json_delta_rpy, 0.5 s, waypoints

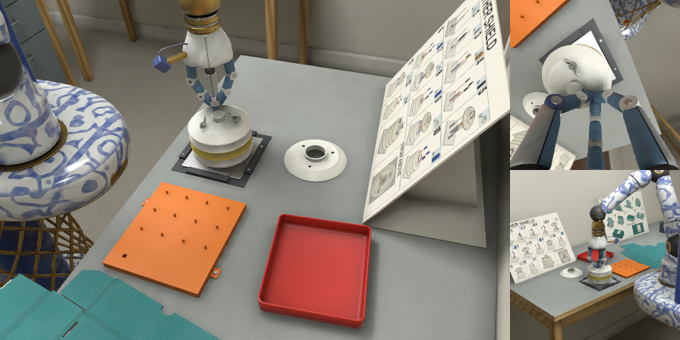R 383 175 105, 1 0 -100, -46 89 -1, 2, tips 0 -11 145, 6 2 144, -8 5 145. Base. Camera 729 -473 614, -28 67 -69, 94 34 -6

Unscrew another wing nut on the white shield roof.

{"arm": {"position": {"x": 3.6, "y": 0.9, "z": -1.1}, "rotation": {"roll": -0.5, "pitch": 0.2, "yaw": 66.9}, "grip": 0.00, "thumb": {"thumb_x": 0.0, "thumb_y": 6.3, "thumb_z": -3.0}, "index": {"index_x": -7.5, "index_y": -2.1, "index_z": -4.0}, "middle": {"middle_x": 8.5, "middle_y": -5.5, "middle_z": -5.0}}, "base": {"forward": 0.1, "left": -0.1, "turn_left": 0.0}}
